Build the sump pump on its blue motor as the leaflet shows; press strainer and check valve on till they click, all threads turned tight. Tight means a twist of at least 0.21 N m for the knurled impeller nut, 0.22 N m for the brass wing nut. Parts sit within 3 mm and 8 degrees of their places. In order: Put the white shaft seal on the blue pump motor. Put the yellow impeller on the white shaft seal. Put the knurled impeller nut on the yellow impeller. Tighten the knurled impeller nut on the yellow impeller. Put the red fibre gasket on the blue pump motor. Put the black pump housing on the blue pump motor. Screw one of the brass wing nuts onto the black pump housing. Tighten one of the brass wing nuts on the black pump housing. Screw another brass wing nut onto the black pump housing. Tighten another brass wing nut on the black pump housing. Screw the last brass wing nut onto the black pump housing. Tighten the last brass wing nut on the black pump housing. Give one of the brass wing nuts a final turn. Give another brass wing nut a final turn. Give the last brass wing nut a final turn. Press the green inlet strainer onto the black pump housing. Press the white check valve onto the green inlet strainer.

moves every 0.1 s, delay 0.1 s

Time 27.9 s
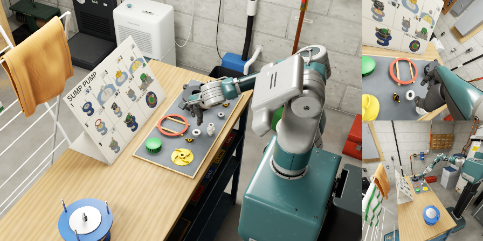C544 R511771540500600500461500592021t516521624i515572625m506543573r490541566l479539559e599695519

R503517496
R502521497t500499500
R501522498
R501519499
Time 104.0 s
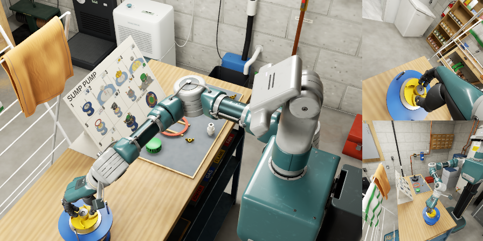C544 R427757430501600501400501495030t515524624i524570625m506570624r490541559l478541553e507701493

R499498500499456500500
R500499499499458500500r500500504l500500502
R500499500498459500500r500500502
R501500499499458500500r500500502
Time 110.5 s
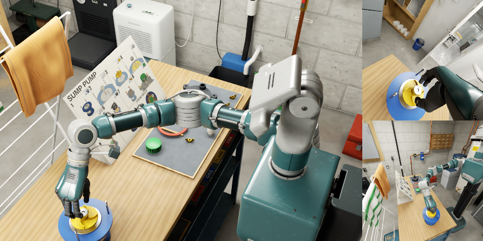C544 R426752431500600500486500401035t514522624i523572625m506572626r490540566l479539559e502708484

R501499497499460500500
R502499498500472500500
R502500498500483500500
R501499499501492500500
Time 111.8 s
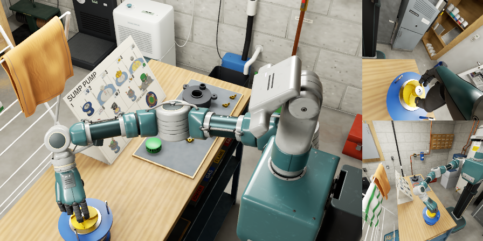C544 R426755431500600500530500405035t514522624i523572625m506572626r490540566l479539559e494705470

R501507499e500499497
R501504499t501503500i500497500m501497500e499498497
R501502499500500501500t501505500i500495500m501494500
Ri500495500
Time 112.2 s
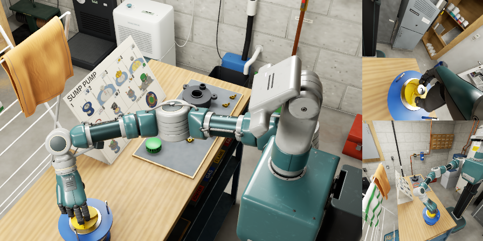C544 R426758431500600500530500405032t515523624i523570626m506570626r490540566l479539559e494705470

Rt500504500i500495500m500494500
Rt500504500i500495500m500499500
Rt500504500i500499500
Rt500505499i500496499m499495498
Rt502519493i499489496m499487495r500501498l500500498
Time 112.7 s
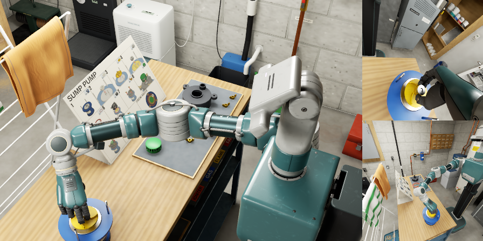C544 R426758431499600500530500405021t515529624i524566626m506566626r490540566l479539559e494705470

Rt503532487i497482494m499481492r500500497
Rt504535484i497481493m499480491l501500497
R501499499500501500500t504535484i497480493m499480491r500500497
R501499500500508500500r500500497l501501498
R501499500500518500500r500500497l500500498
R500499500500531500500r500500497l500500498
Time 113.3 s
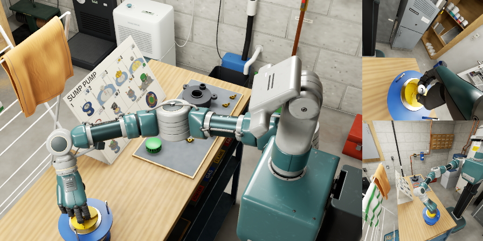C544 R426758431500600500524500403018t514531624i525563625m506564625r490540561l479540555e496706474

R500500500501540500500e524503540
R500500500500538501500t510535484r500501497l500501498
R499499500500529501500
R500499500500516500500t515533485m500480490r499501498l500501498
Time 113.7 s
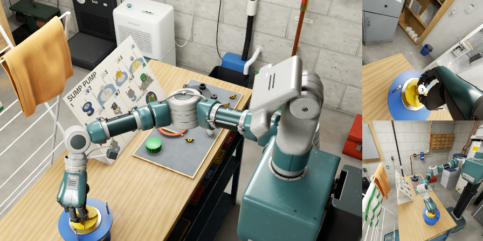C544 R427758431500600500482500402016t508532623i526563625m505564626r491540558l479540553e503707486

hold
Rt516531486i495482493m499482491r499501499l500501499
R501499500t517531487r500502499
Rt518530487i495483493m499483492
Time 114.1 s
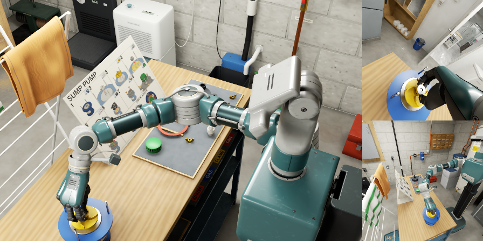C544 R426758431500600500469500405016t507532623i525563625m507564625r490541556l478541551e505707489

hold
hold
R500499500500507500500t512533484i497481492m499481491
R500499500500514500500t512535484i497480492
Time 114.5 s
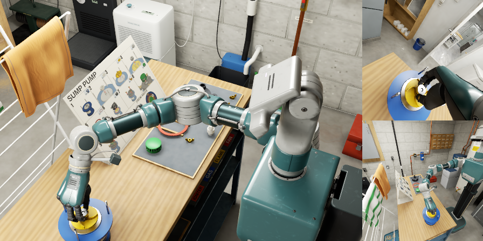C544 R427758431500600500469500405019t514530624i523564625m506564625r490543556l478542551e505707489

R500499501501524501500
R500499501501530501500t512536483m499480491
R500499501501528501500i496480492m499480490e507487512
R499499501500521500500t514536483
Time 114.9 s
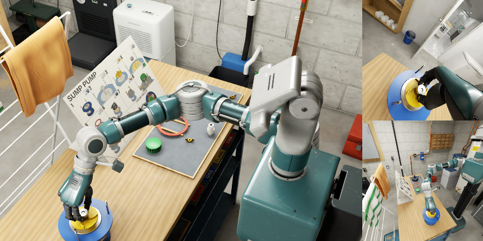C544 R427758430499600500441500419018t512531624i524564625m506564626r490543556l478542551e509704494

R501500499500512500500t514534483i496477491m499483491
Rm499485493
hold
hold
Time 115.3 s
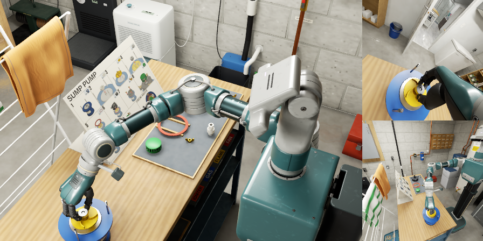C544 R426758431499600500430499428017t513531623i524565626m505561624r490543556l478542551e510702495

R502499498501511499500
R502499497500523499500t513533484i496475490m500489495
R504499494500533500500t510531485i497474489m500498499e500502500
R504499493501539500500t511530486i498474490m501505503e501524495
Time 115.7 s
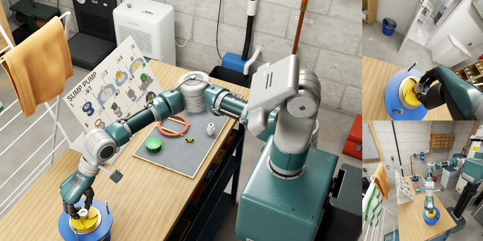C544 R426758432500600500418500443009t515534623i521567626m505549619r490543556l478542551e510701497

R504499490500540500500t510523490i500477492m500499500e497533488
R503499490500536500500m500497498e494526485
R502499490500528500500t513520491i499481493m500497498e492512487
R502498489500515500500t505520492i500483495m500498500
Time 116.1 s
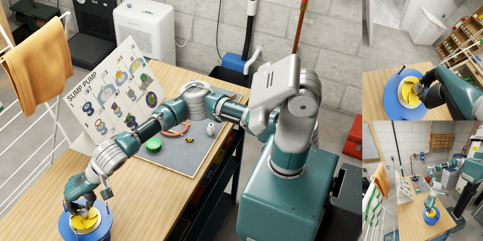C544 R426758433499600500401500486004t512538622i521564625m505550620r490543556l478542551e510709494

Rt505516494i500485496m500499501
Rt506512496i499487497m500500501
Rt507508498i500489497m500501501
Rt506504500i500491498m500503502
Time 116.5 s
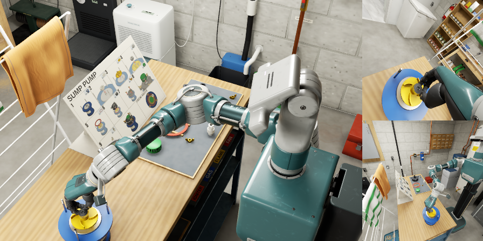C544 R426758433499600501400499500003t509539622i523563626m505551622r490543556l478542551e509710492

Rt506501500i500493498m501504502
Rt506500500i500494498m501504502
R503499490t507498501i500496499m500505502r500500501l500500501
R503497491t507492502i500502499m500510502r500499504l500500503
R503494492t507486502i500508499m500515501r500498508l501497505
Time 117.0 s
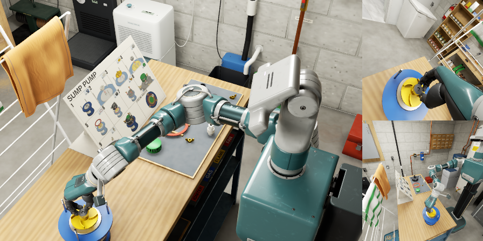C544 R426758433499600501400499500008t508537622i524563626m506556624r490543556l478542551e509710492

R502491495t507487501i500508499m500513500r500499505l501498504
R500490501t505492500m500508500
R499491504t501497500r500500502l500500502
R499492504
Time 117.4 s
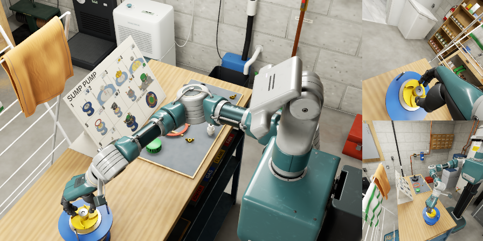C544 R427755431499600500400499499035t515522624i524572625m506571625r490541562l479540556e508709492

R500494501r500500502l500500502
Rr500500502l500500502
R501498498
Rr500499501
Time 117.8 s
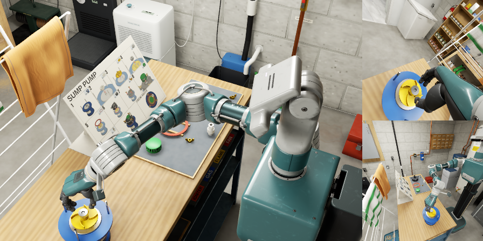C544 R426752432500600500400500499036t515521624i524573625m506572625r490541565l478540559e509708493

hold
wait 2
R501501497
R501502495
R502503493
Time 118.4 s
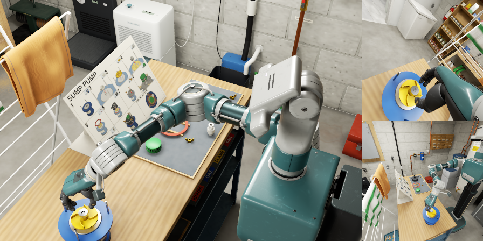C544 R426752432500600500400500499036t515521624i524573625m506572625r490540566l478540559e509708493

R502505494
R502507494
R501509496
R501508497
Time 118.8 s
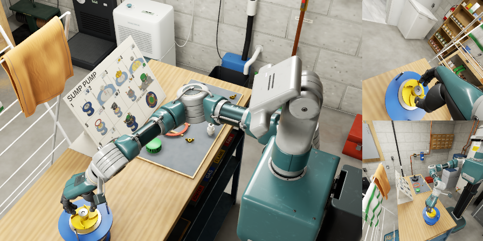C544 R427755430500600500400500499036t515521624i524573625m506572625r490540566l478540559e508709492

R501507498
R501505498t500502500i500498500m500498500
Rt500508500i500492500m500496500
Rt500509500i500493500m500496500
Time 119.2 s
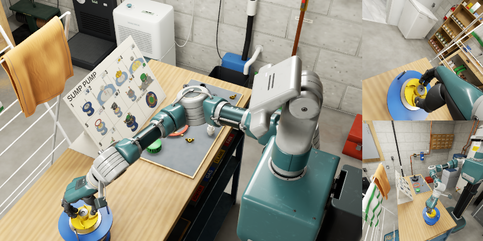C544 R427757430500600500400500499035t515521624i524572625m506572625r490540566l478540559e508711491

Rt500504500m500496500
Rt500503500i499500500m500496500
Rt500498500m500496500
Rt500506498i499496499m500498499
Rt502521493i499488497m500491496r500500497l501500498
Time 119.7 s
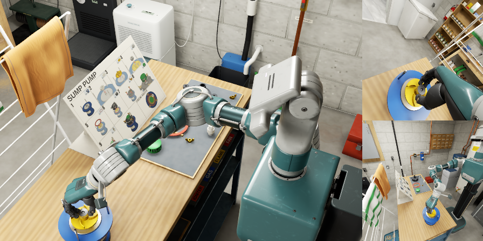C544 R427757430500600500400500499024t515527624i523567625m506566626r490540566l478540559e508711491

Rt503534486i498482494m499485493
Rt504536484i498481493m499483492r500500497l501500497
R500499499500502500500i497481493m499482492r500500497
R500499499500507500500t502528489i497485495m500485494r500500497l500500498
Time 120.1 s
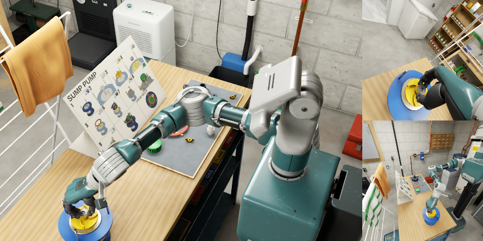C544 R427758430500600500400500499018t516531623i525564625m505565625r490540563l479540557e508711491

R500499499500515500500r500500497l500500498
R500499499500526500500t503531486i497484494m500484493r500500497l500500498
R500499499501533500500t505535484i497482494m500482492l500501498e485501479
R501499499501531500500t507535484r500501497l500501498
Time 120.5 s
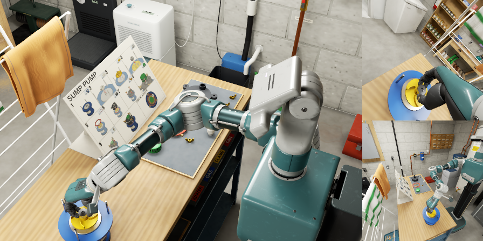C544 R427758429500600500405500530018t511531623i525563625m505565625r490540559l479540554e505712486

R501499499501523500500l500501498
R501499500500512500500t512534484l500501498
R502499500500505500500r499501499
Rt515535484i496485494l500501499
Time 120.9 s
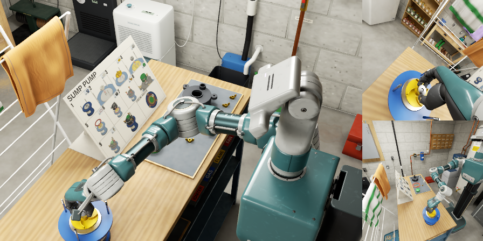C544 R427758429500600500413500549017t508532623i525561625m506566625r490541557l478541551e502713482

hold
Rt516535483i495484493m499481491r500502499
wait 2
R501499500500506500500
R501499500500513500500t516535483i497482493
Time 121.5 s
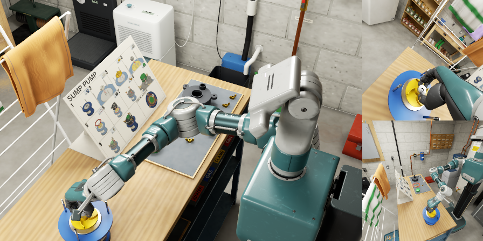C544 R427758429499600500413500549018t510532623i524563625m505566625r490543556l478542551e502713482

R502499500501517500500
R502499500501517499500
R502499500500511499500t517535483
R501499500500505500500t518535483i496481492m501482492
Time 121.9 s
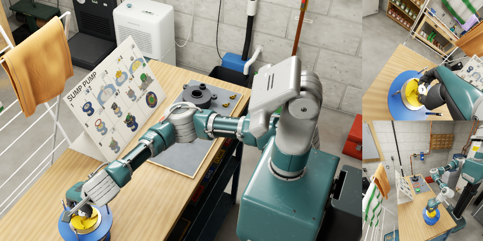C544 R427758430500600500425500566017t509532623i525564625m504564624r490543556l478542551e500714477

R501499498i496479492m501486494
hold
hold
Rt509519493i498488496m500494497
Rt501500500i501500500m500499500
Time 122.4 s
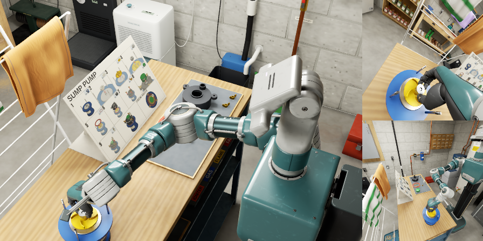C544 R427758431499600500426499568017t512531623i524565625m505562624r490543556l478542551e500714477

Rt500499500i501501500m500501500
Rt501499500i500501500m500501500
Rt501499500i500502500m500501500
Rt501498500i500503500m500502500
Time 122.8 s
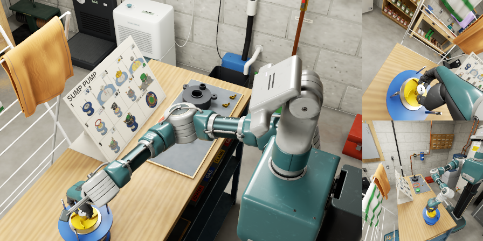C544 R427757430499600500427499568022t512528624i525567626m505565624r490543556l478542551e499714476

Rt502492500i499506500m500508500r500498504l500498503
Rt503492500i499504500m501509500l500499503
Rt502495501i499502500r500498507l501498506
Rt501499501m501501501l501500503
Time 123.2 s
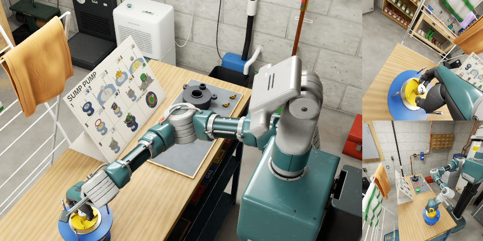C544 R427757430499600500426499568036t514521624i525572626m506573624r490541559l478541554e499714476

R501498499i499500500m500498501r500500504l500500503
R501494499r500500502l500500502
R500488499r500500502
R500481499r500500502
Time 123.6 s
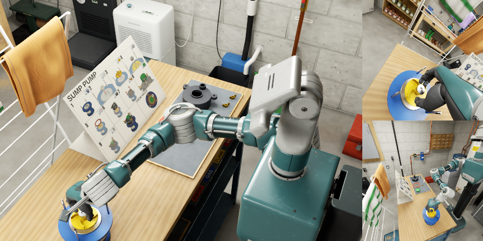C544 R427756430499600500426499567036t514521625i524572626m506572625r490541564l478540558e499714476

R500476499l500500501e496485501
R501474498
R501477499
R501484498l501499501
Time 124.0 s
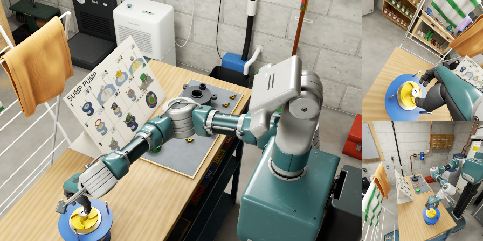C544 R427747430499600500426499568036t514521625i524572626m506572625r490541566l478540559e498709477

R501490499
hold
hold
hold
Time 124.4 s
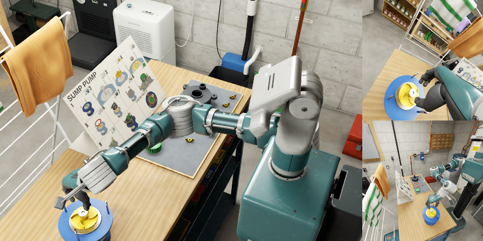C544 R427744430499600500426499568036t514521625i524572626m506572625r490541566l479539560e498707477

Rt500499500i500503500m500501500
Rt500486501i500518499m500510500r500499505l500500501
Rt500465497i499539493m500525498r498509529l500500515
Rt500452487i498547485m499547489r496544547l497520540
Rt498459482i497534485m498543485r496580534l492562538
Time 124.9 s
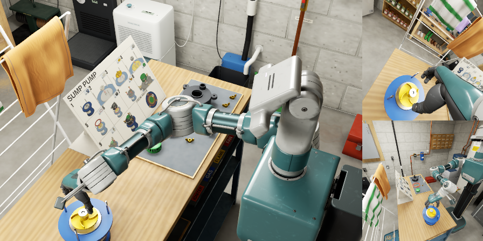C544 R427744430499600500426499568083t514497625i523601622m506590625r490543586l479538570e498707477

Ri498520487r498574510l488582507
Rt501490491m499514491r502546490l493560487
Ri500504497r502519491l499526483
Rr501508495l502508492
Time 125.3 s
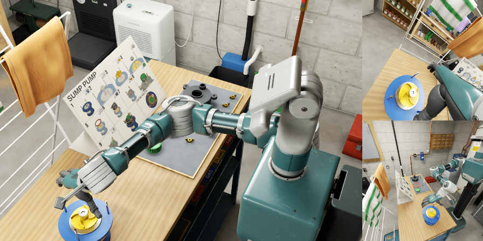C544 R427744430499600500426499567096t514464607i521629607m504629609r487628606l469621589e498707477

R502499502500501500500t501506506i500495505m500494506r500495505l503497503
R505499508500502500500t500512510i500489510m500488510r500488510l502497504
R510500518500503500500i500489509l501496504
R516500530500505500500t500506503i500497501m500498500r500496503l501497503e514493526
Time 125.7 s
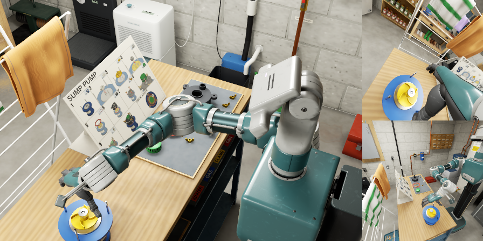C544 R429744433499600500428499569096t515474615i521620615m504620617r488620614l472618591e499707480

R522499541501506500500t500495496i500497502m500498501r500499501l500498502e520487535
R526498550501508499500t500498498l500499501e526489539
R529500554501508499500l500499501e531499538
R529502555501509499500t500503502e534500537
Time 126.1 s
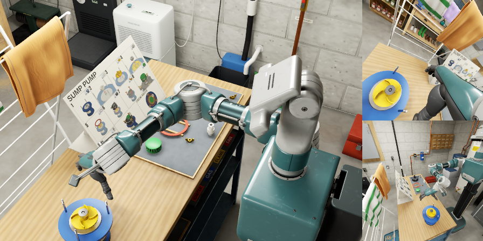C544 R437743449500600501434499575096t515472614i521618617m504618618r488619615l472616594e506704490

R529504554501509499500t500504502i500498501
R529506554501509499500t501514506i500491503m500495501
R529510554501509500500t500501501i501500500m500500501
R528513554501509500500m500501500e542503527
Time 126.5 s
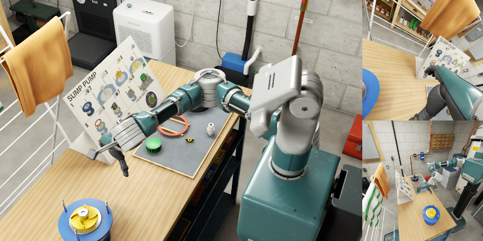C544 R448746472501600502444499583096t515481618i521612619m504615619r488619615l472615594e520704505

R528515553501509499500i500505498e542501524
R528515553501509499500e542500521
R529515552501509499500
R529515553501509499500
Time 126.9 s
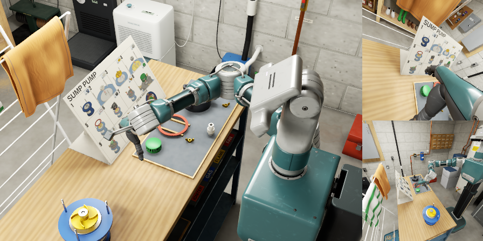C544 R459752494501600502454499589096t515476616i521617617m504618618r488619615l472615594e537705515

R528515553501509500500
R528515553501509500500
R529515553501509500500
R529515554501509499500
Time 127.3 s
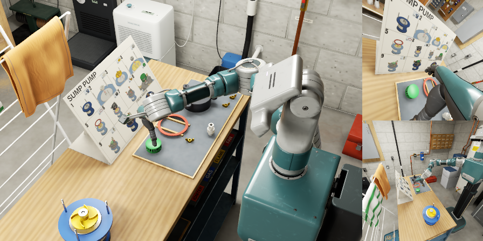C544 R471759518502600503467498594096t515476616i521617617m504618618r488619615l472615594e557706521

R529515553501508499500
R528515552501508499500
R526516548501508500500
R522519542501508500500
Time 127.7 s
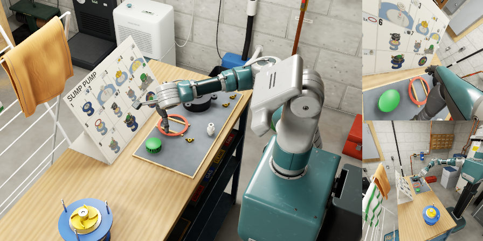C544 R482765540504600503478498598096t515476616i521617617m504618618r488619615l472615594e568706522

R517523531501506500500e509501500
R511527519
R506528509
R503528503500501500500
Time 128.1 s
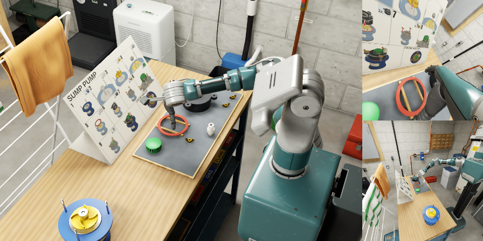C544 R487774549504600503483498599096t515476616i521617617m504618618r488619615l472615594e570707522

R501522500
R500516498
R501508498
R501503498
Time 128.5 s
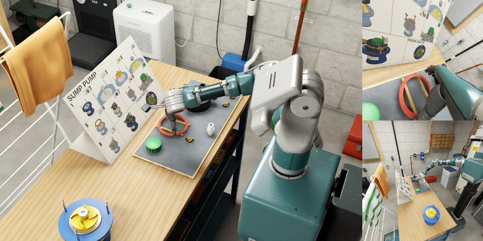C544 R487783550504600503484498599096t515476616i521617617m504618618r488619615l472615594e569711521

hold
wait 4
R499499498
hold
hold
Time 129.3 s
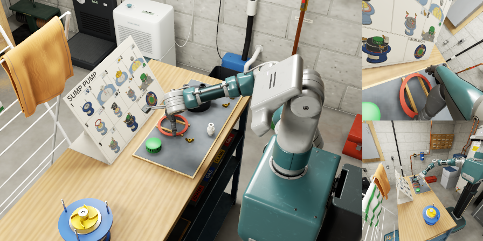C544 R487783549504600503484498599096t515476616i521617617m504618618r488619615l472615594e569711521

hold
R501500499
R501501499
R502503499
R501505499
R501508499
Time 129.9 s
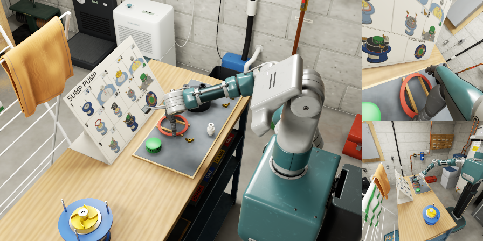C544 R487784550504600503484498599096t515476616i521617617m504618618r488619615l472615594e569711521

R501509499
R501509499
R501508499
R501506498
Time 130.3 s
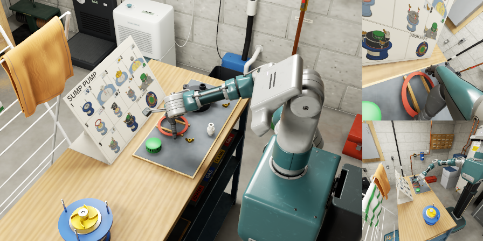C544 R487787550504600503484498599096t515476616i521617617m504618618r488619615l472615594e568712521

R501503499
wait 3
R500499499
R500498499t500502501i500497502m500498502r500496502l500497502
Rt500505503i500495503m500496503r500494504l500495504
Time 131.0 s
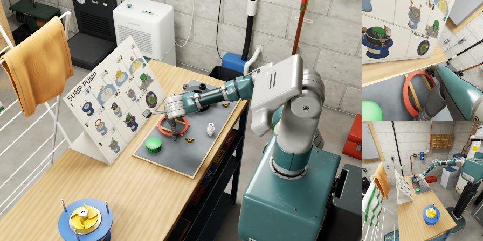C544 R487789550504600503484498599096t515476616i521617617m504618618r488619615l472615594e568713520

R501498498i500495503m500495503r500494504l500495504
Ri500496502m500494503
hold
Rt500502501i500501500m500499500r500498501l500498501
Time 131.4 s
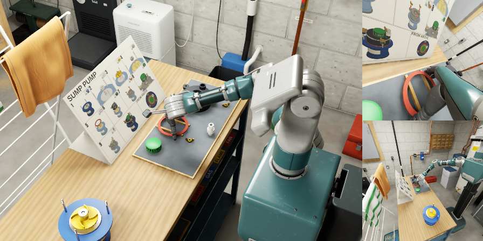C544 R487788550504600503484498599096t515478618i521612620m504615621r488612619l472610599e568713521

Rt500503501i500499501m500498500r500496502l500496502
Rt500507502i500496501m500497500l500497502
Rt500510503i500493503m500494502r500495502l500497503
Rr500497501
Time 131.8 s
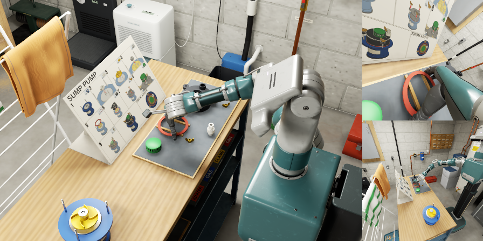C544 R487788550504600503484498599096t515480619i521612621m504614621r488609621l472606601e568713521

hold
Rt500507502i500493503
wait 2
Rt500505501i499494502
R500500500t499504501m500497501
R500498500t499503500i499495501
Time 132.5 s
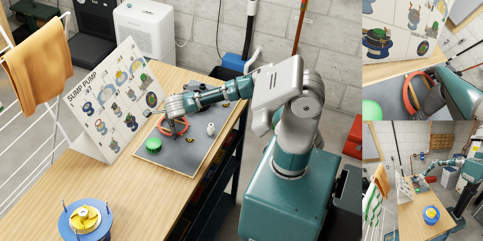C544 R487788550504600503484498599096t515482620i521612621m504612622r488608621l472602603e568713521

R500494499t499505501i500493502m500497501
R501489499t499506502
R501486498
R500488498m500497501
